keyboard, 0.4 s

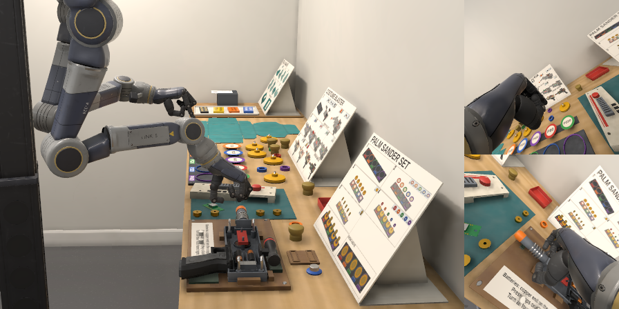R 2 543 1449, 0 100 1, 97 0 24, 20, tips 17 23 106, 17 71 108, 7 43 74, -10 40 66, -21 39 60. L -124 394 1852, 64 77 2, -77 64 -3, 0, tips 21 -44 80, 17 -47 124, 6 -44 74, -10 -40 66, -22 -39 59. Base. Camera 614, 0 27 96, 100 -1 0

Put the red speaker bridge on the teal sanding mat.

R> d23 f9 s86 e9
